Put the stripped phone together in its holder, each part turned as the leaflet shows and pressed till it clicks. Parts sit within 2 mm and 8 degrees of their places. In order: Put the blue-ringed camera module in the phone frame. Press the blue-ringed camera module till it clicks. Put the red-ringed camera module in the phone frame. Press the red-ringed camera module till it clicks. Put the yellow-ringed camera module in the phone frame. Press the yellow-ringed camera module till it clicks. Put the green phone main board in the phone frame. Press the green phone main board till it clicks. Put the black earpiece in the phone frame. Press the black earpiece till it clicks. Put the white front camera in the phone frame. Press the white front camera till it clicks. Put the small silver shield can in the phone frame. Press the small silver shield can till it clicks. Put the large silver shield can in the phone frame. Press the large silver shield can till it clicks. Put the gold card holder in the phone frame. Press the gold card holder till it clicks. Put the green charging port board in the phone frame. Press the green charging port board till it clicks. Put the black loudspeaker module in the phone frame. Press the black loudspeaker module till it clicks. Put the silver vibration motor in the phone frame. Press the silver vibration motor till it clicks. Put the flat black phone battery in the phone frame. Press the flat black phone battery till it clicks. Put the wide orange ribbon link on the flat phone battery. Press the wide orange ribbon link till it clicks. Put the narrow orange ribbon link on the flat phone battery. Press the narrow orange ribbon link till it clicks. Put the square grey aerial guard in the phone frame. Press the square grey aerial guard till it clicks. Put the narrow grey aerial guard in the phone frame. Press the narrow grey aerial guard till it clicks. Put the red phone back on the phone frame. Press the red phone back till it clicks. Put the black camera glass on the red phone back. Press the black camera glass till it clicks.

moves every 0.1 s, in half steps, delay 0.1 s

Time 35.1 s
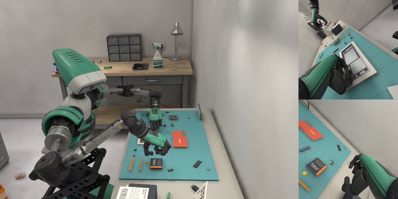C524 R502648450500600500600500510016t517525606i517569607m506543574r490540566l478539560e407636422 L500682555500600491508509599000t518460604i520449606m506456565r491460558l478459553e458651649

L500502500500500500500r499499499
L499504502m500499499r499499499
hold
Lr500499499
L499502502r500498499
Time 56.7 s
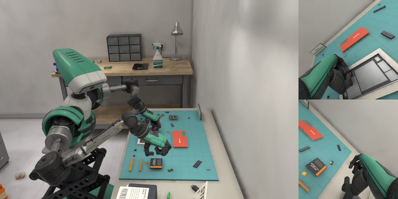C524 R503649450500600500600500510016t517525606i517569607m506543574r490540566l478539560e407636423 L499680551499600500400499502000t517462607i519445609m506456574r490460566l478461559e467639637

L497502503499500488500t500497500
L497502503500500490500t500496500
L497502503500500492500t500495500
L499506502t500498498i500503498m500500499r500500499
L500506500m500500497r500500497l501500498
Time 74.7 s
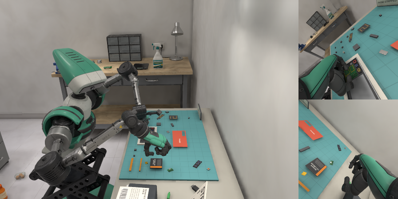C524 R503649450500600500600500510016t517525606i517569607m506543574r490540566l478539560e407635422 L489681553500600502493502400007t518469606i518437608m507457574r490460566l479461560e466601600

L500508500500500500500
L500510500
L498512500
L498516500
L499520502t500501501
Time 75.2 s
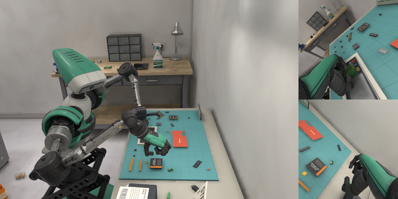C524 R503649450500600500600500510016t517525606i517569607m506543574r490540566l478539560e406635422 L489682552500600502493502400007t517468605i518437607m507457574r490460566l479461560e466602600

L499522502
L499526502
L497530503i500500502
L502500501500500502500t500502504i500501503
R504502501 L502500501
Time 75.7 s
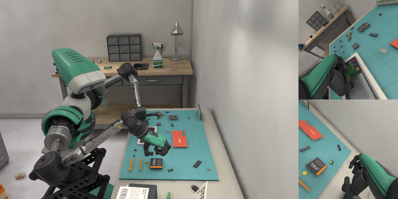C524 R503649450500600500600500510016t517525606i517569607m506543574r490540566l478539560e406635422 L489682553501600502492502400007t518469605i518437607m507457574r490460566l479461560e466602600

hold
hold
Li499500501
hold
L498502500i499499501
L498490500t501502502
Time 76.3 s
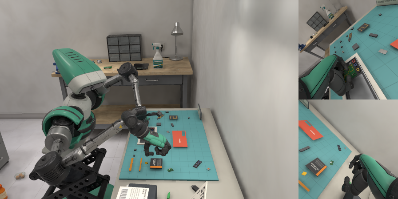C524 R503649450500600500600500510016t517525606i517569607m506543574r490540566l478539560e406635422 L489682553500600502492502400007t517469607i518438609m507457574r490460566l479461560e466602600

L498482500t501502501
Lt500500499i500500499
hold
L500498500
Lt500499499i500500499
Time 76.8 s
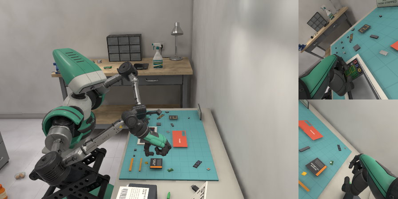C524 R503649450500600500600500510016t517525606i517569607m506543574r490540566l478539560e406635422 L489679553500600502493502400008t518470607i518437608m507457574r490460566l479461560e466601601

L500500500
Lt500501500i500499500
L505490503t500504500i500496500
L514474509500502500500
L538470520498506500500
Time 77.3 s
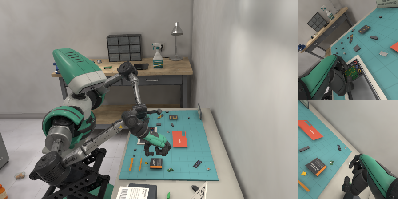C524 R503649450500600500600500510016t517525606i517569607m506543574r490540566l478539560e406635422 L491677553500600502492502400012t518472606i518434608m507457574r490460566l479461560e465600602

L561476533498510500500
L578486541500512500500e500500525
L585492546500512500500e502504524
L587496547500512500500e505510521
L587498547500512500500e505512519
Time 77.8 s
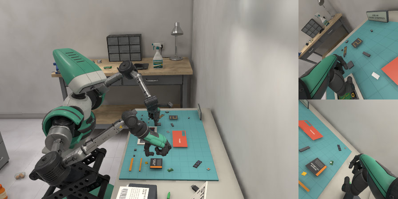C524 R503649450500600500600500510016t517525606i517569607m506543574r490540566l478539560e406635422 L511673564499600501482501402013t518473606i518433608m507457574r490460566l479461560e466601609

L587500547500514498500e507514513
L587500547500514498500e507516513
L587500547500512498500e507518511
L587502547500512498500e509522504
L587500547500514498500e512524497
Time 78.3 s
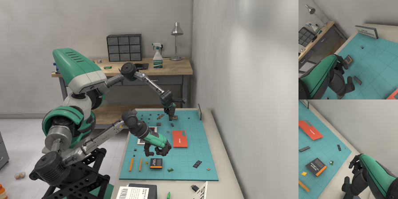C524 R503649450500600500600500510016t517525606i517569607m506543574r490540566l478539560e406635422 L535673577499600501470500405013t518473606i518433608m507457574r490460566l479461560e468606611

L587502545500514498500e515530492
L584502542500512498500e514540490
L575506538500512498500e516546490
L558516529500510498500e517550492
R500496500 L542518521500506498500e510536489
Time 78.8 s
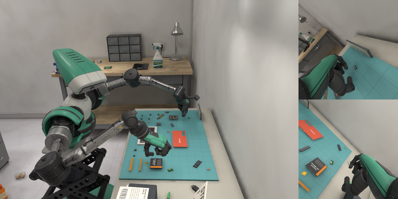C524 R503649450500600500600500510016t517525606i517569607m506543574r490540566l478539560e406635422 L555675588498600500460500408013t518473606i518433608m507456574r490460566l479461560e472617608

L523520511e504526491
L511516502
L504510499
hold
hold
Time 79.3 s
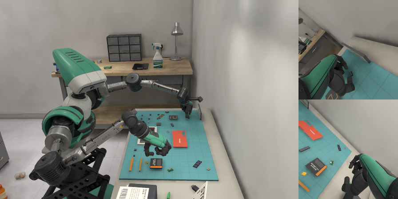C524 R503649450500600500600500510016t517525606i517569607m506543574r490540566l478539560e406635422 L559679590499600500459500409013t518473606i518433608m507456574r490460566l479461560e473621607

hold
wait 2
L499510502500502498500
L499518504
L501518506498500499500
L500514502
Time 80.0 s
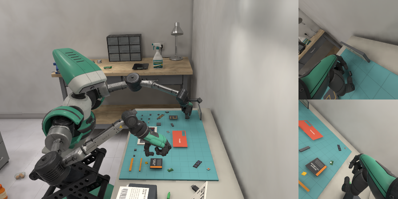C524 R503649450500600500600500510016t517525606i517569607m506543574r490540566l478539560e406635422 L559681591500600500458500409013t518473606i518433608m507456574r490460566l479461560e473622608

L500508500
L500504500
hold
hold
L498500500
hold
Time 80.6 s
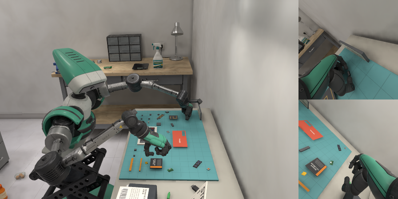C524 R503649450500600500600500510016t517525606i517569607m506543574r490540566l478539560e406635422 L559683591500600499458499409013t518473606i518433608m507456574r490460566l479461560e473623609

hold
Lt500497500i500503500
Lt500495500i500505500
Li500505500
Li501505500
Lt500498500i501505500
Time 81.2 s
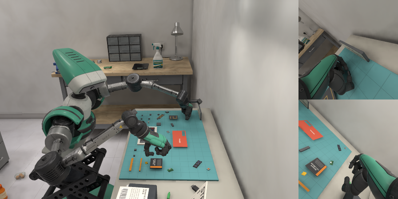C524 R503649450500600500600500510016t517525606i517569607m506543574r490540566l478539560e406635422 L559683591500600499458499409007t518469607i518438608m507457574r490460566l479461560e473623609

Li501505500
Li500503500
Lt500500499i500502499
Lt500497498i500503498m500500497r500499498l500499498
Lr500500497l501500497
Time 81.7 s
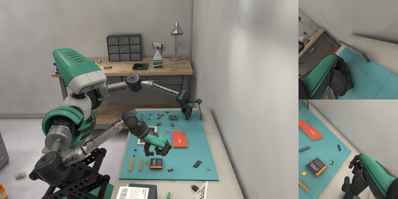C524 R503649450500600500600500510016t517525606i517569607m506543574r490540566l478539560e406635422 L559683591500600499458499409004t518468606i518441608m507456573r490460565l479461559e473623609

Lt500495498i501505498m500500497r500500497l501500497
Lt500495498i501506497m500500497r500500497l501500498
Lt500494497i501507496m500500497r500500497l500500498
Li501508496m500500497r500500497l500500498
L500494500
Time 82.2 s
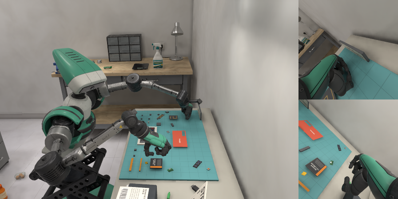C524 R503649450500600500600500510016t517525606i517569607m506543574r490540566l478539560e406635422 L559683591500600499458499409004t518468607i518441608m507456568r490460560l479461555e473623609

L498484500m500500497r500499497l501499498
L493470497500504500500
L482462492500510500500m500500497l500499498
L459462483500520500500
L434468474500532500500m500499498r499499498l500499499e475444568
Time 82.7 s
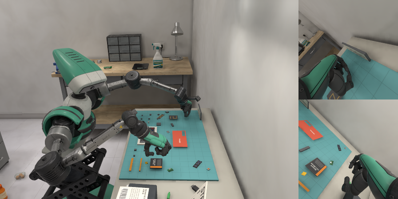C524 R503649450500600500600500510016t517525606i517569607m506543574r490540566l478539560e406635422 L554676589500600500451500413004t518468607i518441608m507456564r490459558l479460552e471617615

L418480468500540500500
L412492465500542500500
L411496462500544502500r500498499l500499499
L411500462500544502500e469478552
L411500463500544502500e470480546
